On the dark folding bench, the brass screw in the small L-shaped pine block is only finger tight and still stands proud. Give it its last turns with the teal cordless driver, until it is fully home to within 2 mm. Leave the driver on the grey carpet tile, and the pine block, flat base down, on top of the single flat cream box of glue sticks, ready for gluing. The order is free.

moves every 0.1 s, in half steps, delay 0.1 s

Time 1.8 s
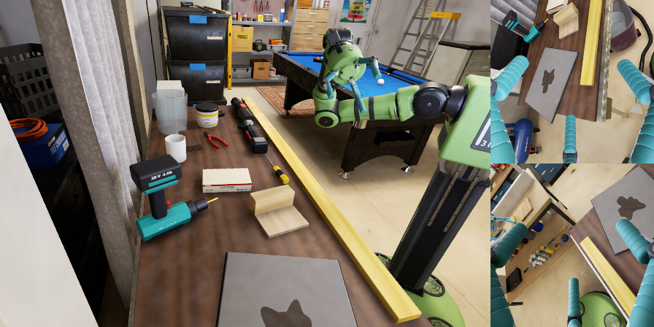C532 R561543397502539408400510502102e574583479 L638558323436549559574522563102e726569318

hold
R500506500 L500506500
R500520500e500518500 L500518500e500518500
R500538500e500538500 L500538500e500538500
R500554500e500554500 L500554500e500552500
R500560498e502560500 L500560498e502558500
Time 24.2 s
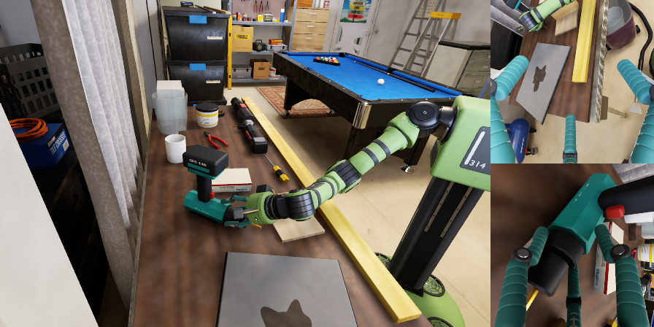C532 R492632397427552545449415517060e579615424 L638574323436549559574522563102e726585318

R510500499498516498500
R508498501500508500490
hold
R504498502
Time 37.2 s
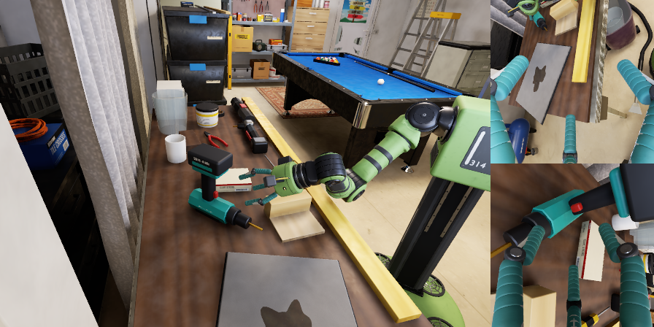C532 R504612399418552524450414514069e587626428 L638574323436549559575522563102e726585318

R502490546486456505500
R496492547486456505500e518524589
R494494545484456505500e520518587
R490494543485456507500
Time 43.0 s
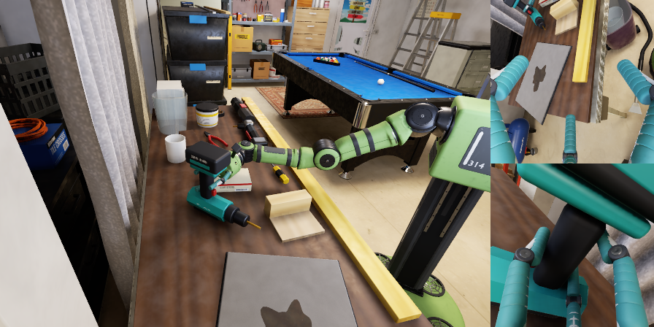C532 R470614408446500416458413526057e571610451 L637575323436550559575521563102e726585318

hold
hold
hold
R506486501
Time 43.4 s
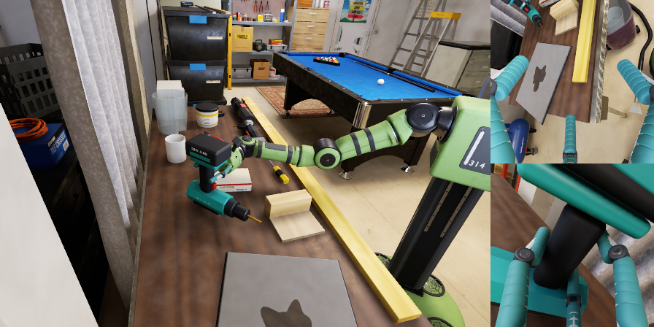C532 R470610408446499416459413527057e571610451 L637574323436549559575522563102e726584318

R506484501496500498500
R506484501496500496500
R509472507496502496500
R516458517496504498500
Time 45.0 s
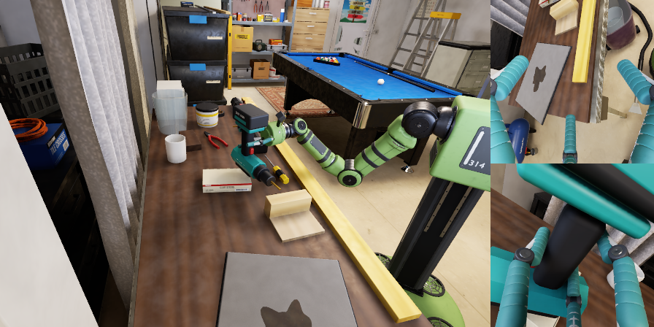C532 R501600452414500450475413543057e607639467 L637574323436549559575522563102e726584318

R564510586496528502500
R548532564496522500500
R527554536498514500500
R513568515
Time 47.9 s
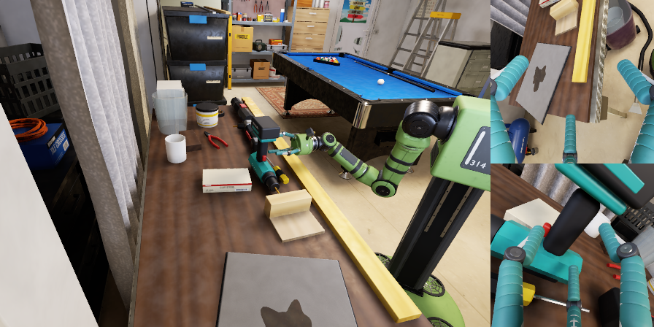C532 R529618474405498469490407536069e640647463 L638574323436549559574522563102e726585318

R511500493546502516500
R511500491546502516500
R511500491546502516500
R511500493546502516500
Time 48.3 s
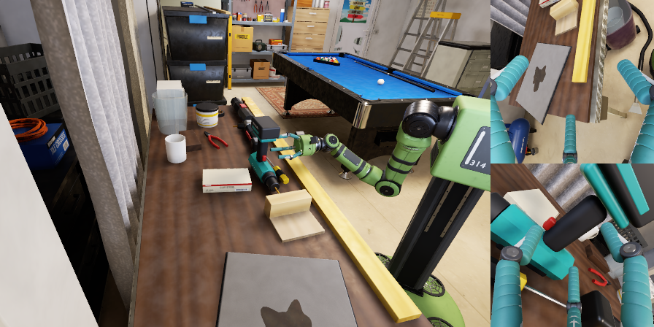C532 R531618473405498470499400509074e644646464 L638574323436549559574522563102e726585318

R511502493544500516504
R511502493544500516500e514500497
R509500493541500514500
R507500493533502511500
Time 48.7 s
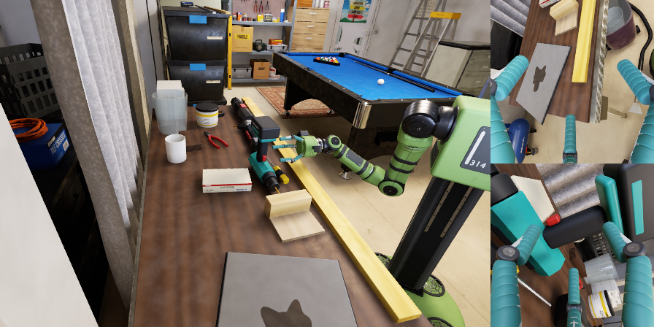C532 R533618471405497470509402482078e647646464 L638574323436549559574522563102e726585318

R506500495523502508500
hold
R502500500504500502500
hold
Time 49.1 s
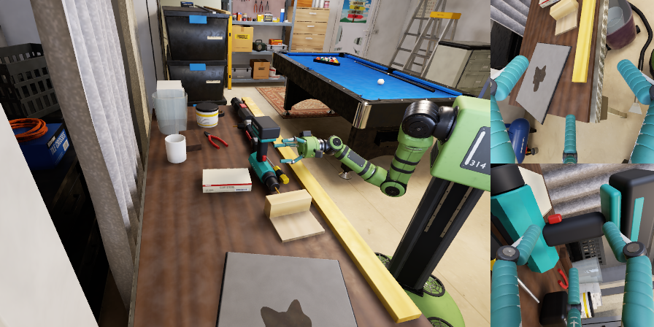C532 R534618471405497470513406469077e649646463 L638574323436549559574522563102e726585318

hold
R492500497
R479500494500498500500
R463500489
R451500486
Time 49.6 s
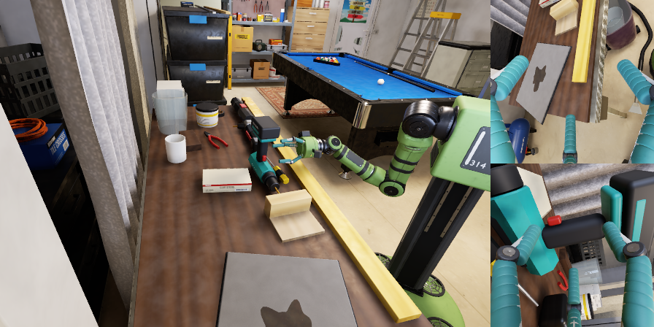C532 R532618470405496469514406469077e648646464 L638574323436549559574522563102e726585318

R444498485
R444498483
R452498484
R461498488
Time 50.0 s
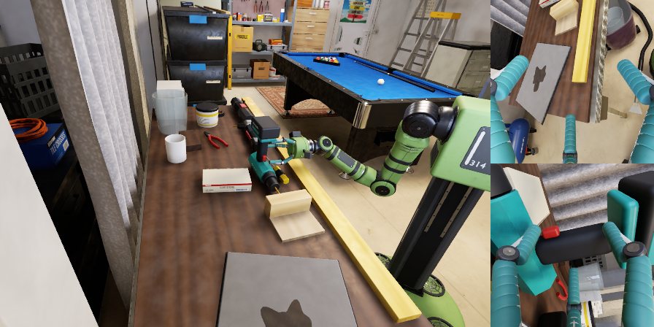C532 R523618467405496469514406469078e639647464 L638574323436549559574522563102e726585318

R473498492
R484500495
R492500497
hold
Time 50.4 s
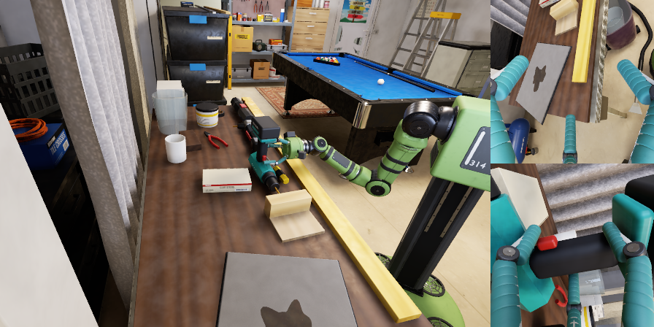C532 R518618466405496469514406469078e634647464 L638574323436549559574522563102e726585318

hold
R500500500500500500487
hold
hold
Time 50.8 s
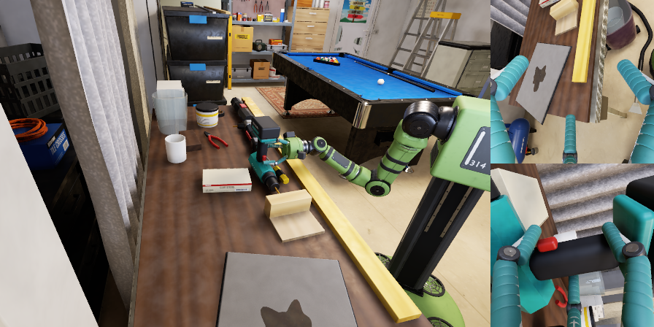C532 R518618466405496469514406469071e633647464 L638574323436549559574522563102e726585318

hold
R500500500500500500496
R502500498
R504500496
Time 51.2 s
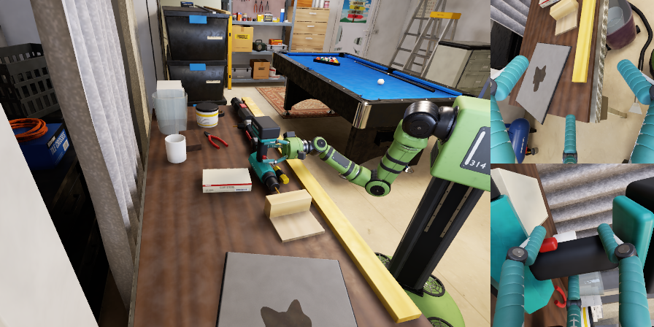C532 R518618466405496469514406468066e633647464 L638574323436549559574522563102e726585318

R505500489498498498500
R508500483
R508500479
R506500481
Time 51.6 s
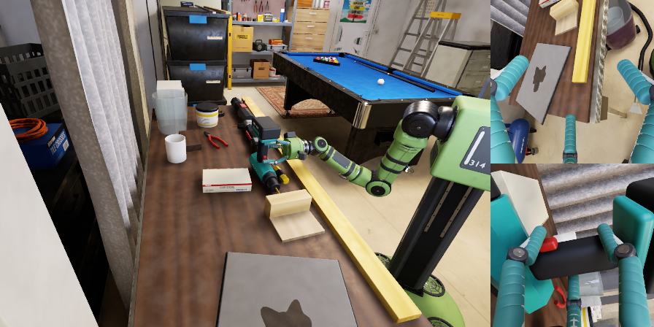C532 R518618464405497469514407467066e634647464 L638574324436549559574522563102e726585318

hold
hold
hold
hold
R502500496498496500490
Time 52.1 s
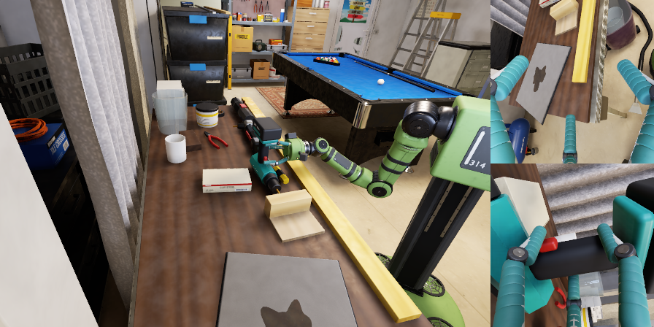C532 R519618463405497469514407467066e635647462 L638574324436549559574522563102e726585318

R500500496500496500500
R500500496504496502500
R500498496506496503490
R501498494508498503490
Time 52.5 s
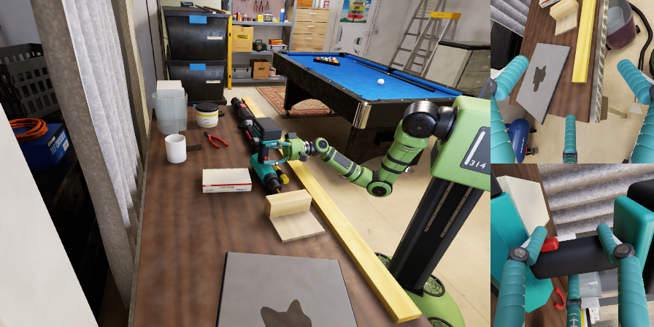C532 R519618463405497468515408465064e635647463 L638574324436549559574522563102e726585318

R501496492506498503490
R503496488504498502490
R503496488502498502490
R505496486500498502490
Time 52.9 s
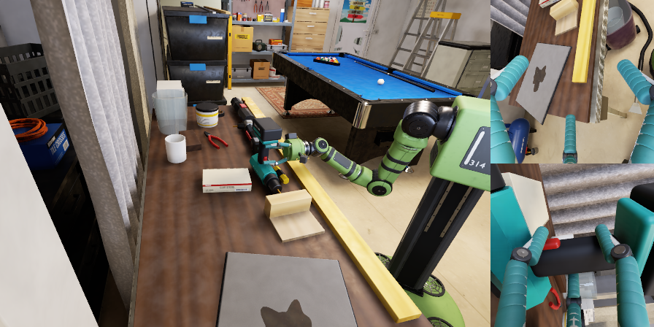C532 R519618463406497467516410461061e635647464 L638574324436549559574522563102e726585318

R505496484
R504496482
R504496482
R504496482
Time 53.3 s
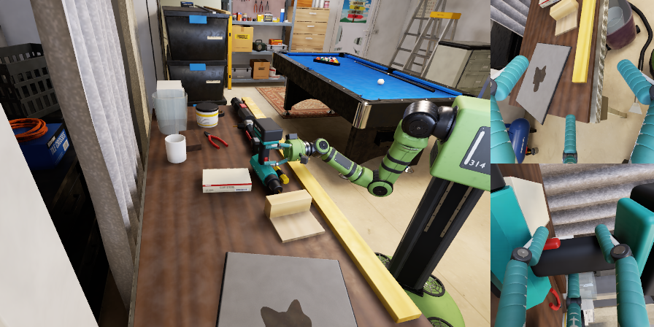C532 R519618462406497467517410461061e636647464 L638574324436549559574522563102e726585318

R506496481
R507496483
R507496483
R505496484
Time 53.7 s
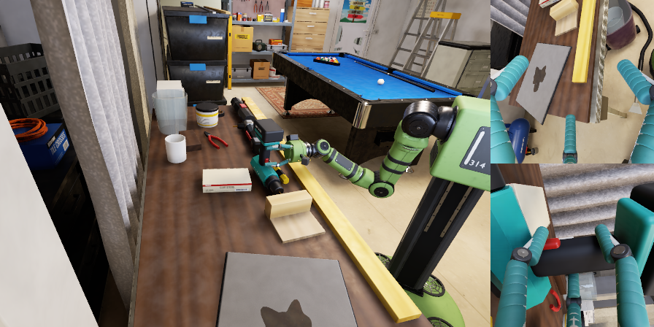C532 R520618460406497467517410461061e636647462 L638574324436549559574522563102e726585318

R504496482
R504496482
R506496481
R506496481
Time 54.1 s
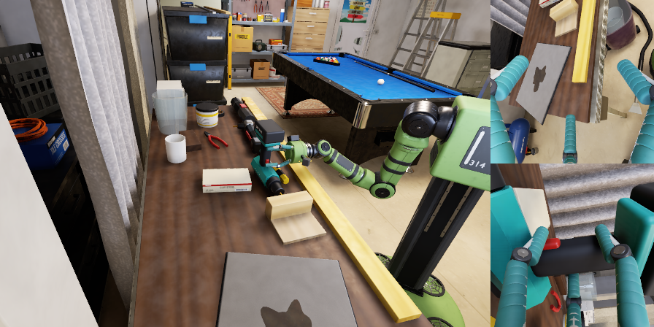C532 R521618458406497467517410461061e637647461 L638574324436549559574522563102e726585318

R505496484
R505496484
R504496482
R505496484
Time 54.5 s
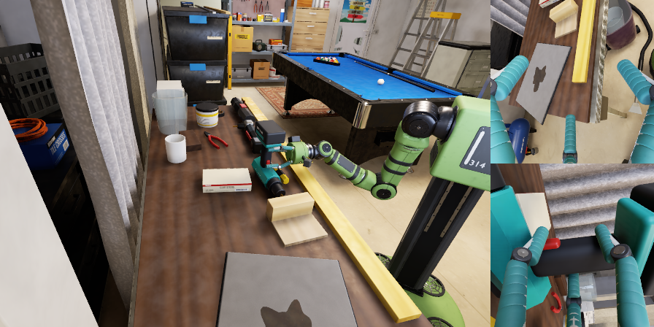C532 R521618457406497467517410461061e638648460 L638574324436549559574522563102e726585318

R505496486500498500510
R503496490496500500504
R501496494492500499506
R502496496488498497500
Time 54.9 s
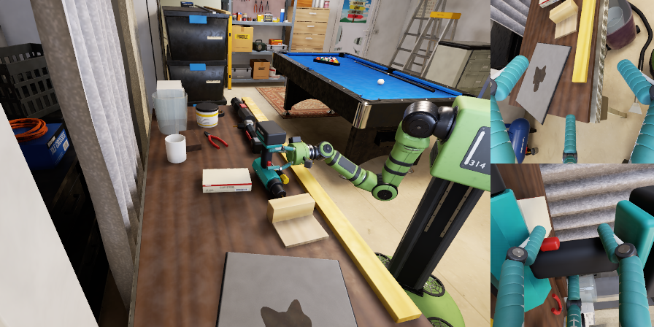C532 R522618455406497467516409461066e638648459 L638574324436549559574522563102e726585318

R502498496486498495500
hold
hold
hold
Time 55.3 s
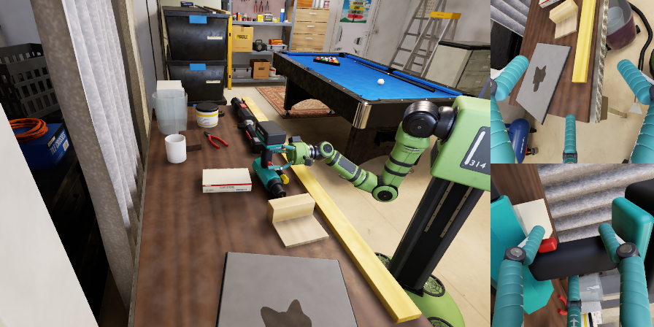C532 R522617455406496467515406468069e637648457 L638574324436549559574522563102e726585318

hold
hold
R502502500500500498503
R504502500500500498508
hold
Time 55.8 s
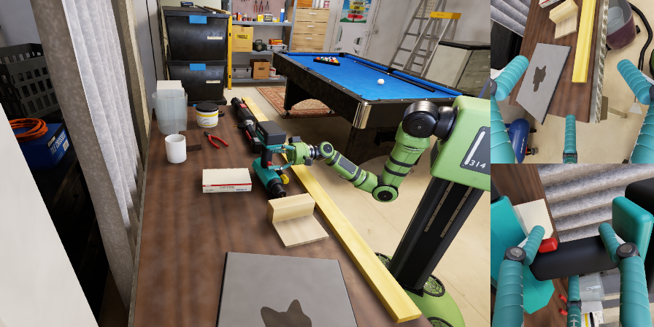C532 R522618455406497467514406468073e637648457 L638574324436549559574522563102e726585318

R502500502
R509500505
R521500508
R539502514498500500500e536498497
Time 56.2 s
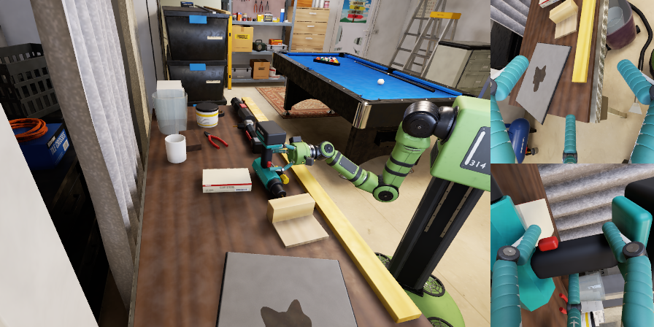C532 R523618455406497467514406469077e638648457 L638574323436549559574522563102e726585318

R550502518494500499500e548496498
R546500520486500495500
R532500517477500492500
R513500515467500489500
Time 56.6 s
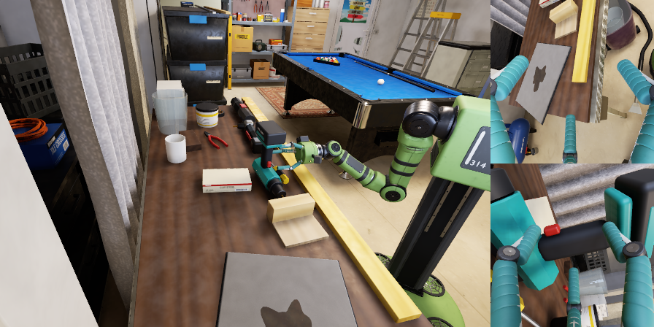C532 R531618458405497468512404474077e645647457 L638574323436549559574522563102e726585318

R501500512461498486497
R495500511456498484500
R495500511456498484500
R495500511456498484500
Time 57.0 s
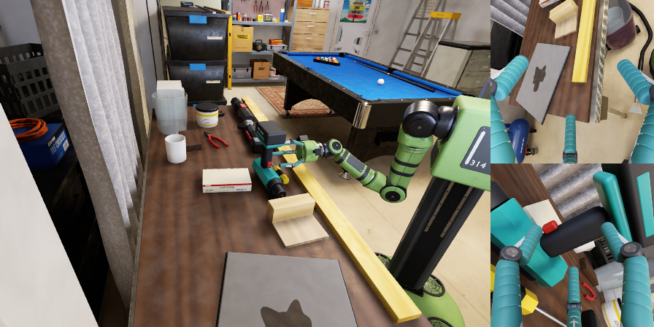C532 R531618460405497467504400497074e645648456 L638574323436549559574522563102e726585318

R495498511456498484500
R493498511456498484500
R493498511458500484496
R495500511459500486500
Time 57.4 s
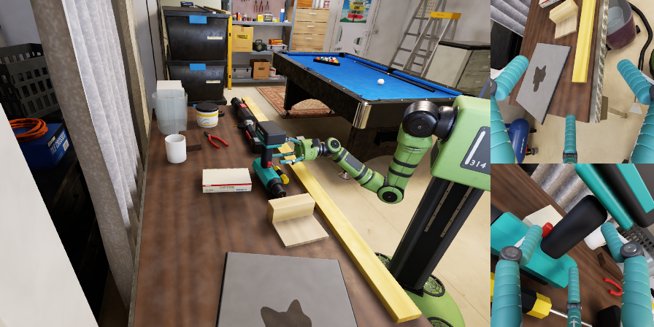C532 R530618462406498467494403524074e643648455 L638574323436549559574522563102e726585318

R495500509463500485500
R497500508469498489500
R497498506479500492500
R498500502488500495500
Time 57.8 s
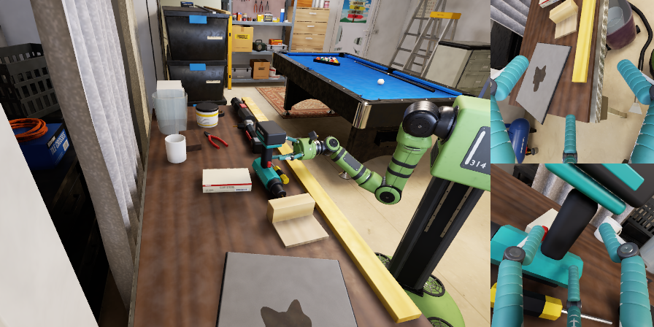C532 R530618464406498467486412545070e640648454 L638574323436549559574522563102e726585318

hold
R500500500
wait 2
R496500498
R488500495
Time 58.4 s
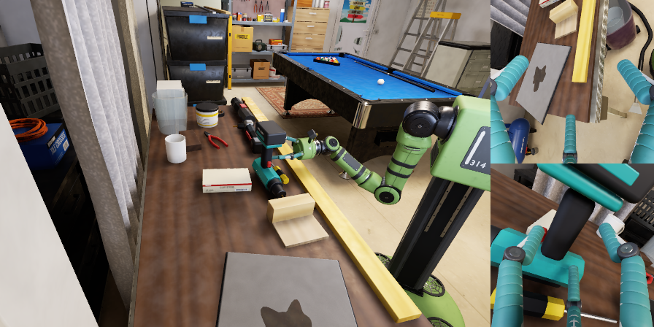C532 R529618464406499467485414548070e640648454 L638574323436549559574522563102e726585318

R473498490
R461498488
R455498486e457500488
R454500484
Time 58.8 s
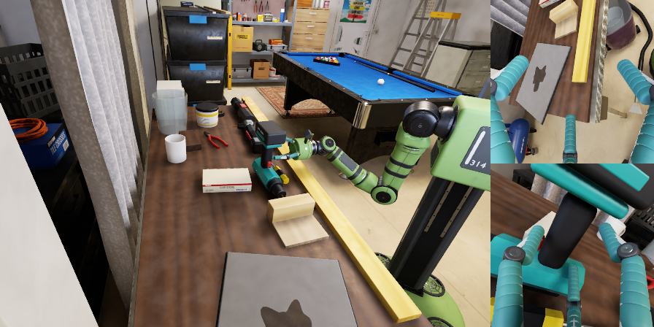C532 R524617463406498467485414548070e636648454 L638574323436549559574522563102e726585318

R463500485
R473500490
hold
hold
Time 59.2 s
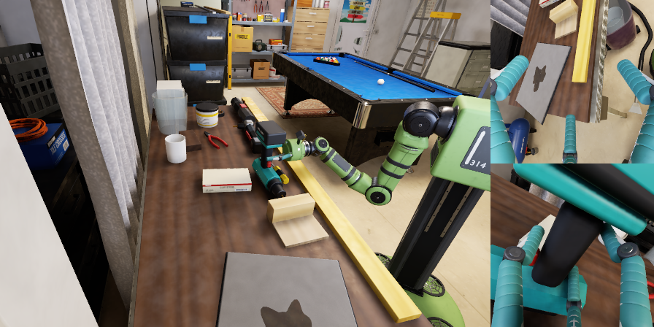C532 R518617460406498467485414548070e630648452 L638574323436549559574522563102e726585318

hold
R500500500500500500462
hold
hold
hold
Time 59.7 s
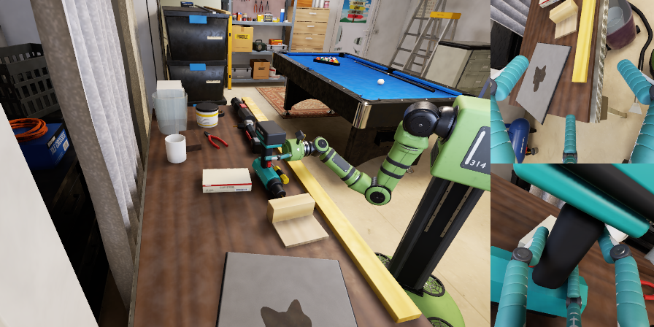C532 R518617460406499467485414548058e629648452 L638574323436549559574522563102e726585318

hold
R499496506
R497490510
R494480519
R492466525
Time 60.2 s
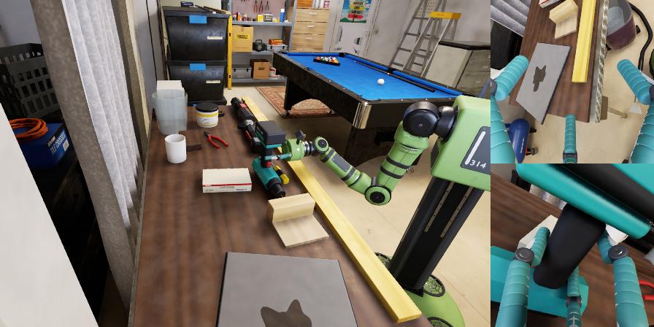C532 R518617460406499467484413548057e629648452 L638574323436549559574522563102e726585318

R492452527500502502500
R496440522
R499440516494502505500
R501454510
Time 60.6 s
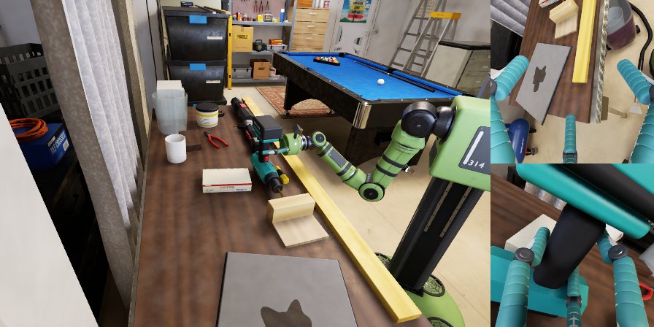C532 R516613465406500467484413546057e625647457 L637574324436550559575522563102e726584318

hold
R502484502
hold
hold
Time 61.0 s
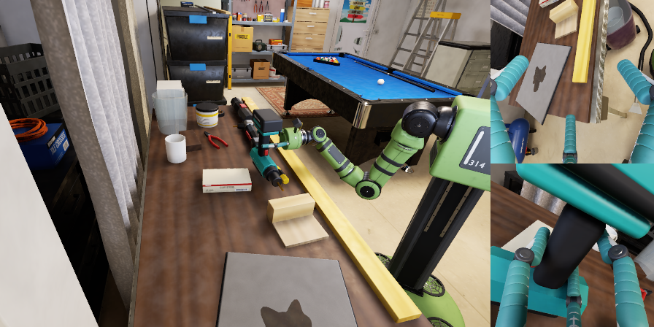C532 R515609466405499468485413547057e623646458 L637574324436549559575522563102e726584318

hold
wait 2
R506488499494500501500
R510486499
hold
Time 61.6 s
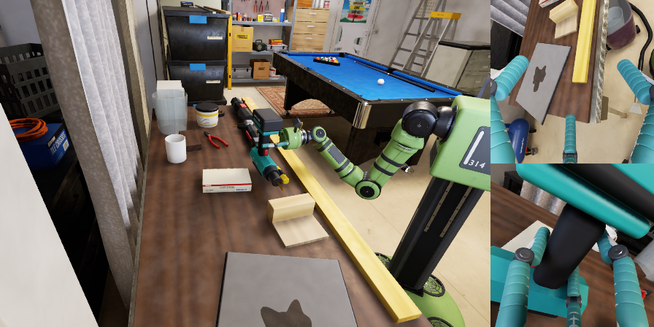C532 R515608466405499468485413547057e623646458 L637574324436549559575522563102e726585318

hold
R506488499
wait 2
R504486500 L506496499
R504474500e496484502 L506484499e500486500
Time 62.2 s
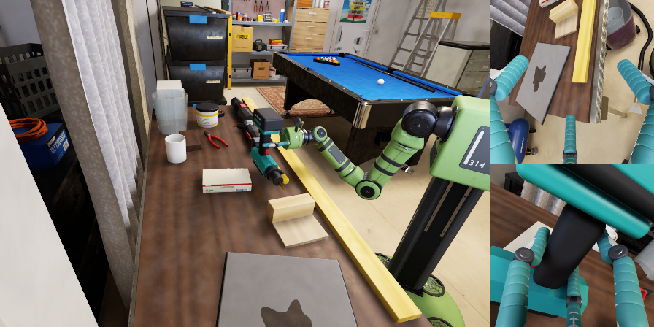C532 R516608466405499468485414548057e623646458 L637574324436549559575522563102e726585318

R504456500e496466502 L506466499e500468500
R506440499e494452503 L506450499e500452500
R506432499e492448503 L506442499e498446500
R506432499e492448501 L506444499e498446500
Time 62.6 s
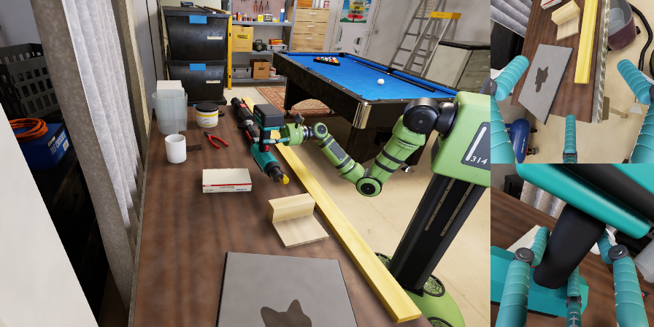C532 R516603466405499468485414548057e623642459 L637569324436549559575522563102e726580318

R504442500e496450498 L506454499e502452500
R504460498e500462496 L506470499e504466502
Re503480494
hold
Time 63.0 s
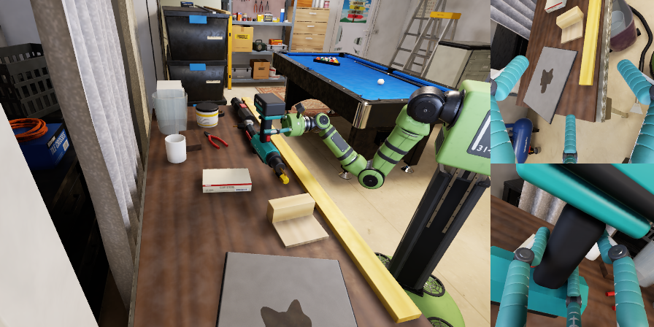C532 R516594466405499468485414548057e622633459 L637561324436549559575522563102e726571318

R506490499
hold
hold
R505488484496498500500
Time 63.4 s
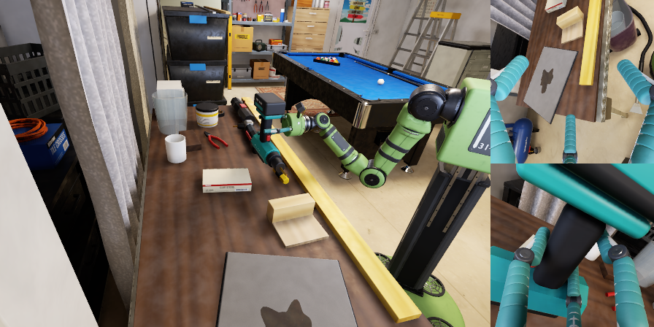C532 R516594466405499468485414548057e623633458 L637561324436549559575522563102e726571318

R505488463496496500500
R503488427496490500500
R503488399498488502500
R503488375498486502500 L506500497
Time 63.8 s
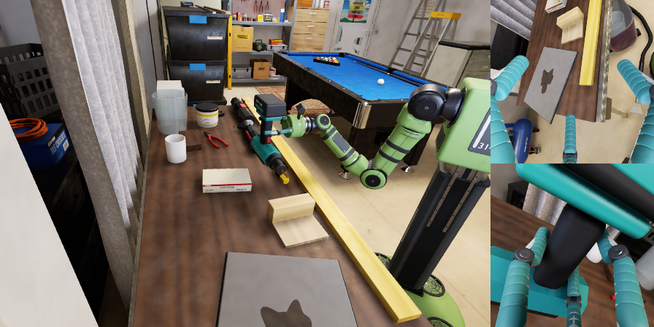C532 R516594461406499466483414548057e623633456 L637560324436549559575522563102e726571318

R504488367496484502500e498502432
R503488363496484500500e496500430
R503488363496484500500e496498432
R503486363496484500500e494496432
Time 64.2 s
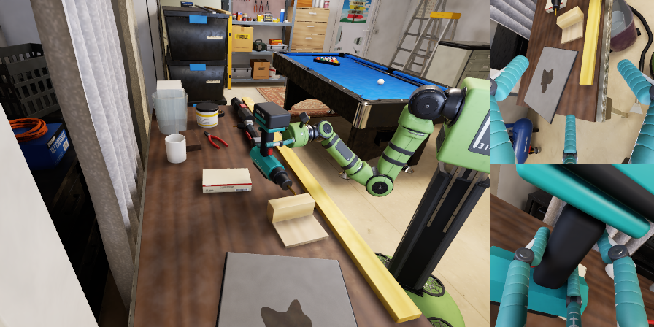C532 R515594438409499458480413545057e623633446 L637561323436549559575522563102e726571318

R503486363494482501500e494492432
R503486363494482501500e494488432
R503488363496482500500e496486434
R505488363496484500500e494484434
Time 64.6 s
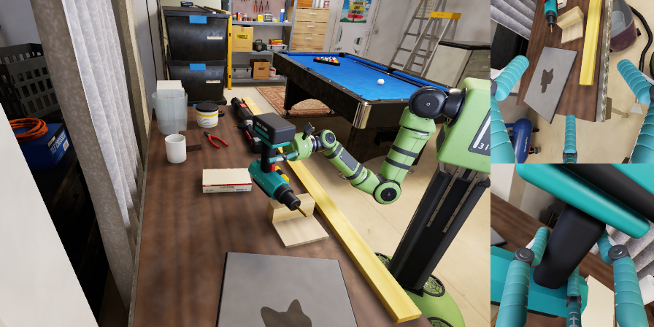C532 R514594414414499449475413543057e622632434 L637561323436549559575522563102e726571318

R505488363496484500500e494482436
R505486363496482500500e492480436
R505486361496482500500
R503486363496482500500
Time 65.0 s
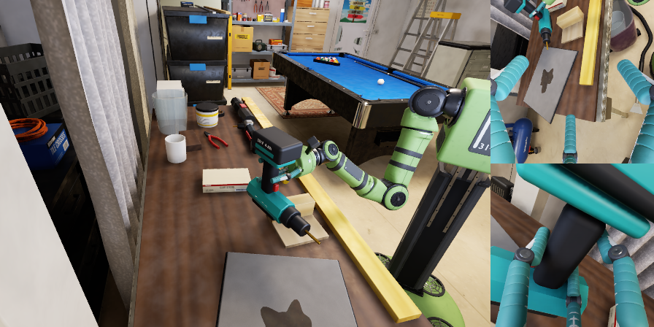C532 R514594389419499441472413541057e621629423 L637561323436549559575522563102e726571318

R503488363496484498500
R505486363496484498500
R505488363496482498500
R506490369494482501500
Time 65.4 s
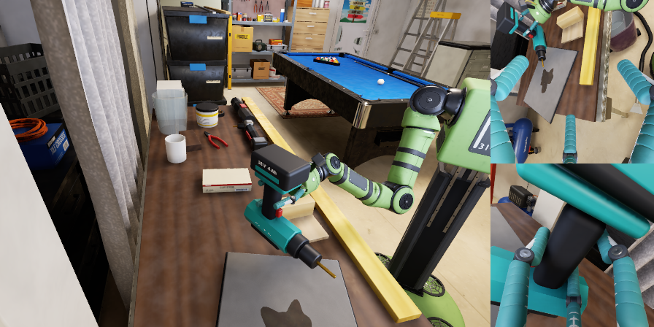C532 R513595365425499434468413537057e619625413 L637561323436549559574522563102e726571318

R505498383496484500500
R506518413
R507540443496492498500
R508560473
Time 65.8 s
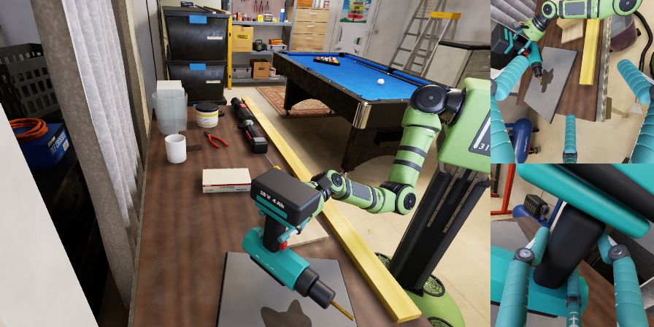C532 R513597344431499428465413534057e615620407 L637561323436549559574522563102e726571318

R507568491
R506560501
R504544504
R504524504
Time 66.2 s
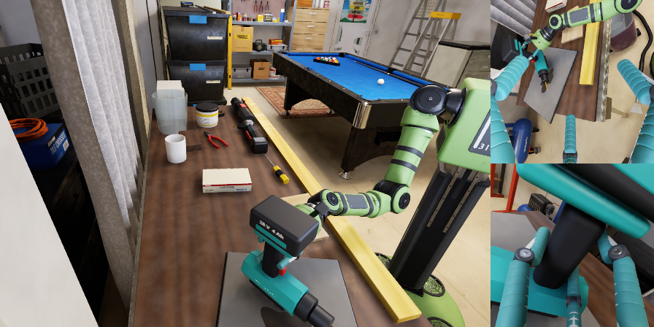C532 R513610340433498426465413534057e614623412 L637561323436549559575522563102e726571318

R504508504
hold
R504492502498500498500
hold
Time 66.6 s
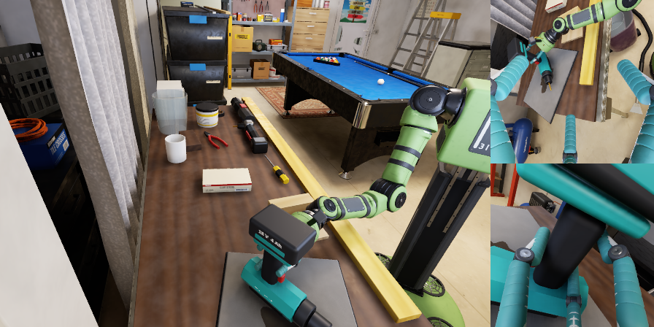C532 R513614340433498426464413535057e614624415 L637561323436549559575522563102e726571318

R504492502
hold
R506496501502500500510
R506496499502500500503
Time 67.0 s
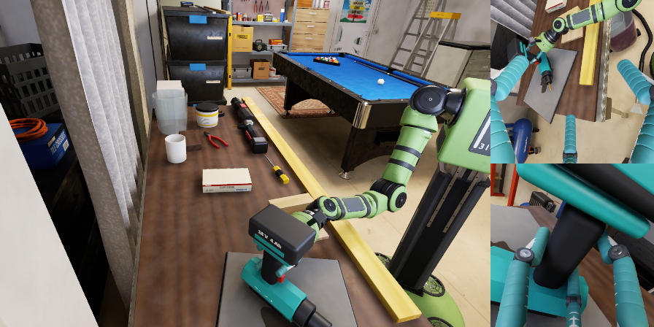C532 R513614340433498426464413535057e614624415 L637561323436549559575522563102e726571318

hold
hold
R502512496502498498509
hold
